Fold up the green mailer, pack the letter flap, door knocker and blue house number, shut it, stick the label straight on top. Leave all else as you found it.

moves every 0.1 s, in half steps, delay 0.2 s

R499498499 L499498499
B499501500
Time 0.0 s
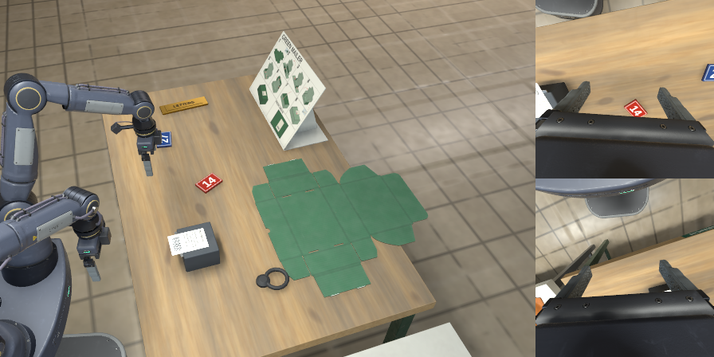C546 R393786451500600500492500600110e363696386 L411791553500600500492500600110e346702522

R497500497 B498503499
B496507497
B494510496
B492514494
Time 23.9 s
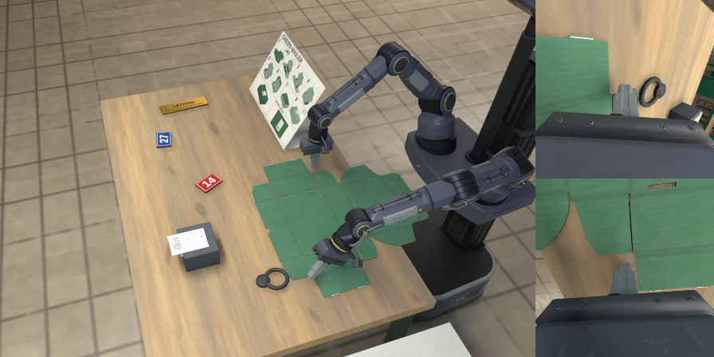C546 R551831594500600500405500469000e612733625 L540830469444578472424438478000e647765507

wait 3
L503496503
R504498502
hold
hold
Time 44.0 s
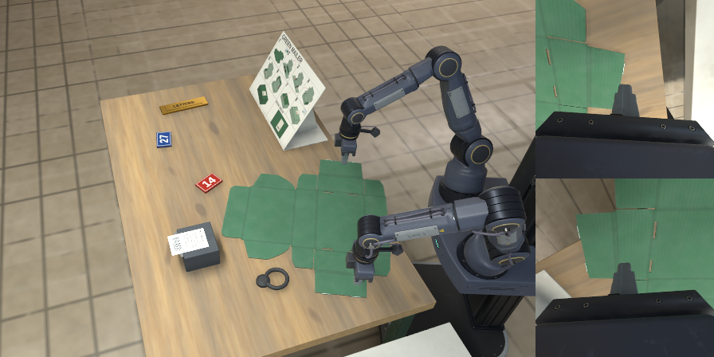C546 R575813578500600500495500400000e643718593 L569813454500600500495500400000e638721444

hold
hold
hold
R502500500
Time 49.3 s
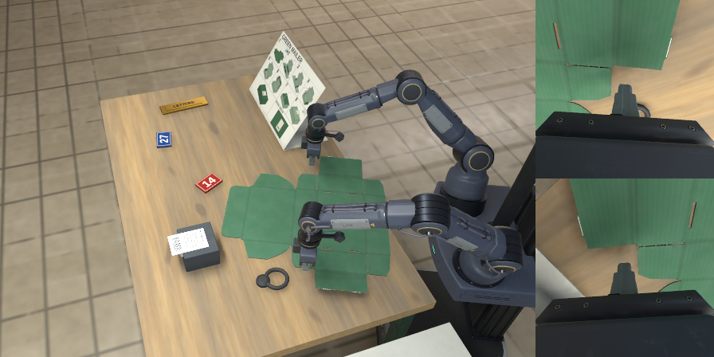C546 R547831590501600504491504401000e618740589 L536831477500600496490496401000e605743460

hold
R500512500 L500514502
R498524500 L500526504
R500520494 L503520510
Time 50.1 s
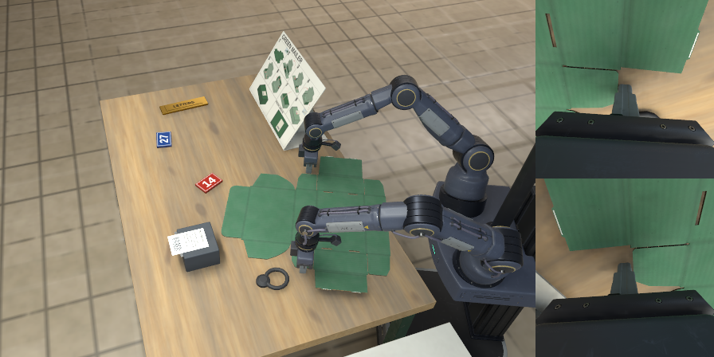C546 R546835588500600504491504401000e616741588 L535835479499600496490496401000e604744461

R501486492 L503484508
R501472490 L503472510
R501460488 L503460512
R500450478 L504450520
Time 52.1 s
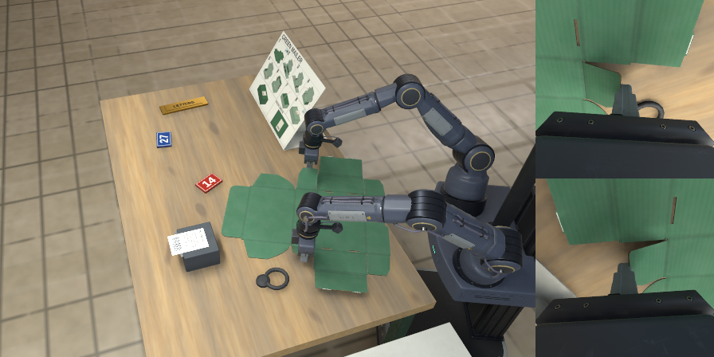C546 R545823582500600505490505401000e619737583 L536823486499600495490495401000e607740465

R493508412 L511508585
R496530422 L510530577
R497546440 L509546561
R499554462 L505554538
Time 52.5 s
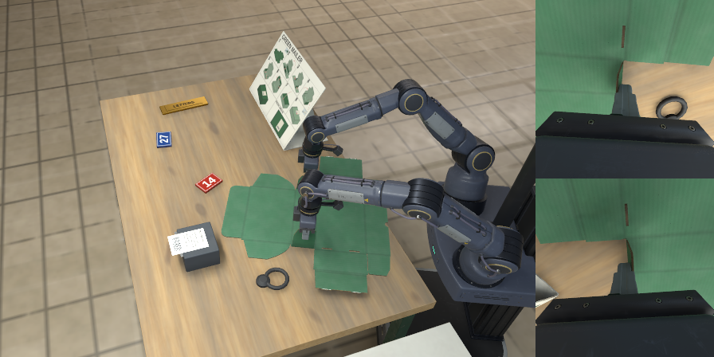C546 R544822563500600504491504401000e616739574 L538822505499600495490495401000e606742475

R500550478 L504550522
R501530492 L503530508
R502508500 L502508500
R503474510 L501474488
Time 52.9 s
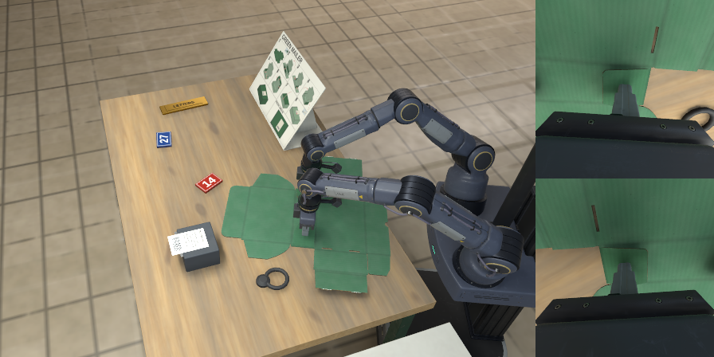C546 R543833555500600504491504401000e613743570 L539833512499600496490496401000e603746479

R504450526 L500450474
R508438548 L498438454
R511446565 L499446434
R528466578 L513466417
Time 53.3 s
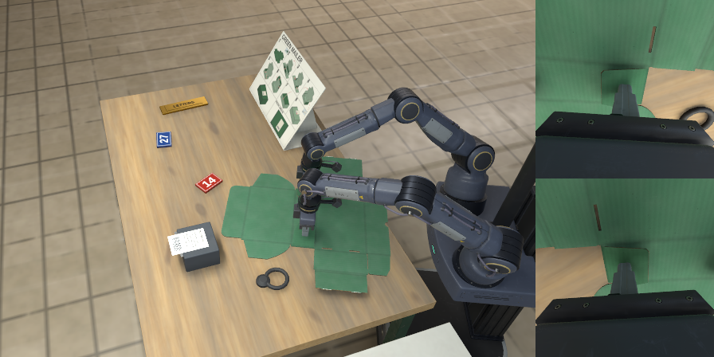C546 R543827559500600504491504401000e616739574 L538827509499600496490496401000e605742475

R551486580 L535486411
R583496560 L570496426
R609498535 L600498444e562440443
R622498516 L617498458e570440448
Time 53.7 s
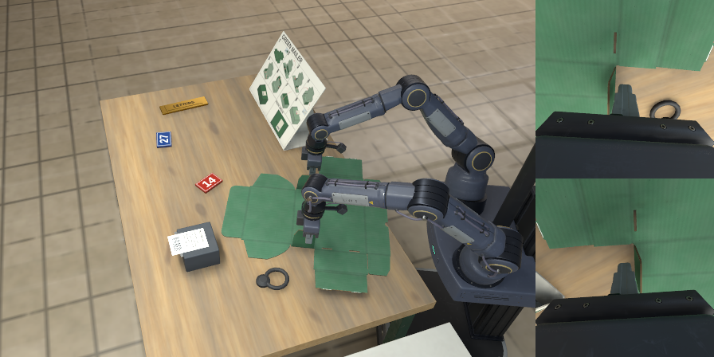C546 R550821574500600504490504401000e625731583 L542821492499600496490496401000e613733464

R624500516 L617500460
R624500518 L617500458
R624500518 L617502458
R620504516 L615504459
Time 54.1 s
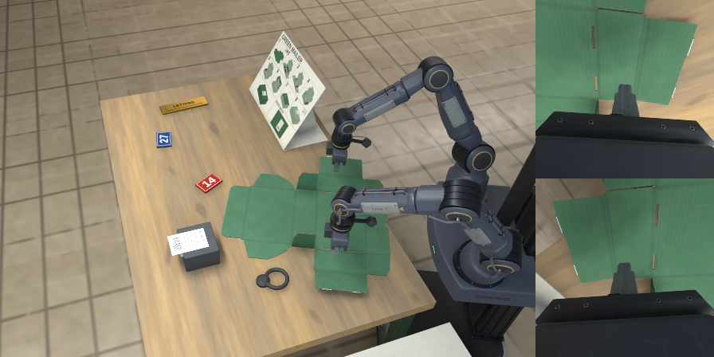C546 R575821579500600504491504401000e643718589 L566821483499600496490496401000e629721454

R616514519 L611514459
R592542519 L587542465
R562568517 L558568473
R533554509 L529554484
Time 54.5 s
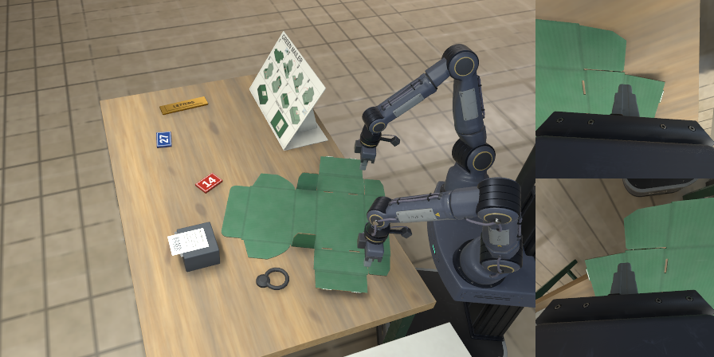C546 R599823583500600504490504401000e657713593 L589823475498600496490496401000e643715448

R512522503 L511522493
hold
R502498500
R502500500 L502500500
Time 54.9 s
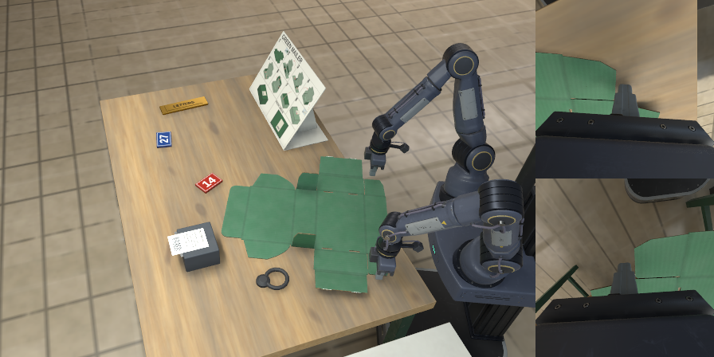C546 R605832584500600504490504401000e655714593 L594832472499600496490496401000e641716448

R502512500 L502512502
R502522498 L502522504
R501518492 L501518510
R501506486 L501506514
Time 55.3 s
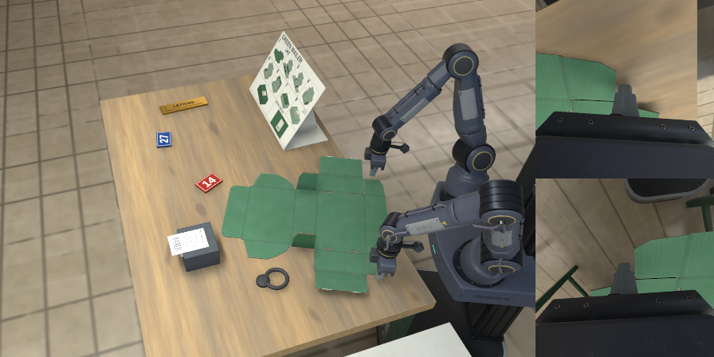C546 R605834584500600504490504401000e653715592 L594834472499600496490496401000e639717448

R501500486 L503500516
R499498492
R500492494 L503494508
R500484494 L503486510
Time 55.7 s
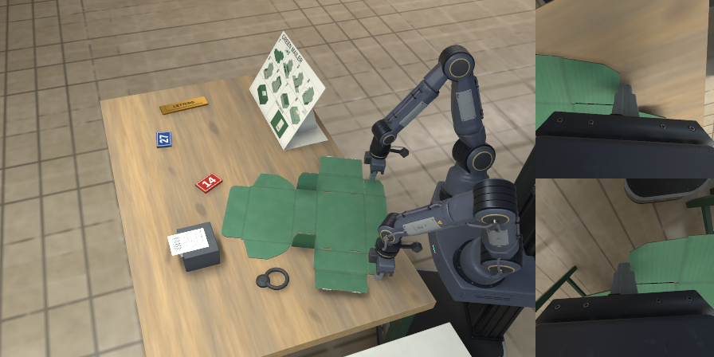C546 R605836582501600505490505401000e651715591 L594835473499600495490495401000e638717449

R499470492 L503472512
R501460488 L503460514
R500452480 L504452520
R500454478 L504454522
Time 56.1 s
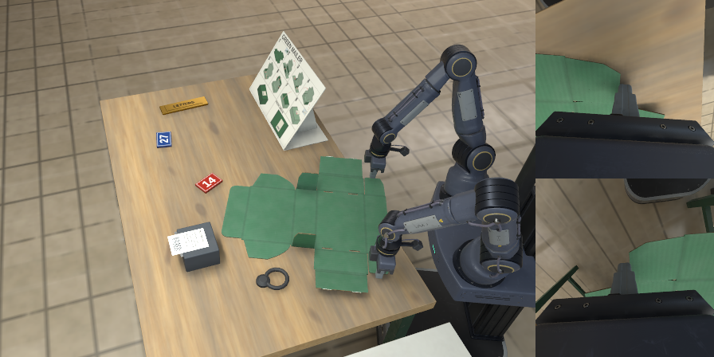C546 R605832582501600505490505401000e655714592 L594832474499600495490495401000e641715449

R500486496 L500486502
R502526522 L498524478
R503550534 L497550466
R504552528 L500552474
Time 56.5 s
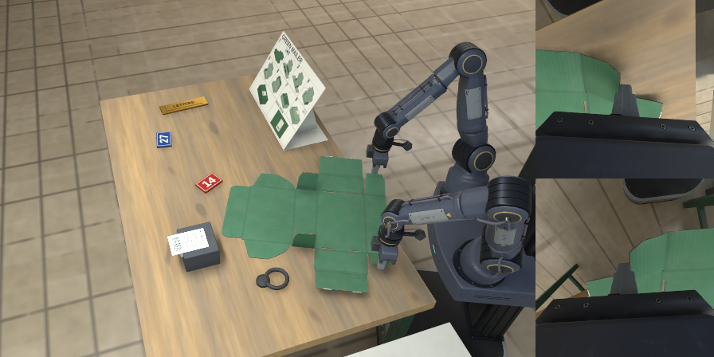C546 R605826581500600505490505401000e657713592 L594827475499600495490495401000e643715448

R504534504 L504534494
R503512484 L503512514
R500498478 L504498520
R499494484 L503494518
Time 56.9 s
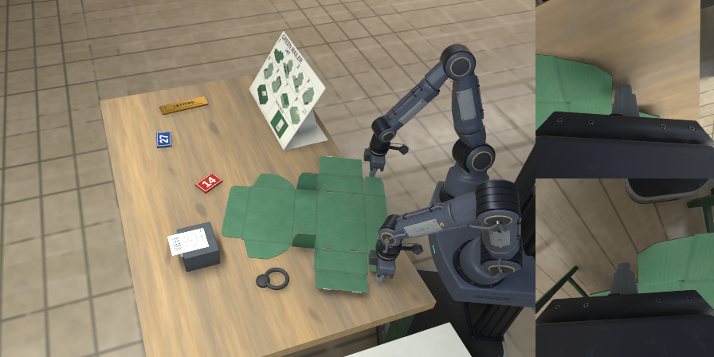C546 R605835584501600504490504401000e652715592 L594835472500600496490496401000e638717449

R499482488 L503482514
R499464482 L504466520
R497448466 L505448536
R496440448 L506438554
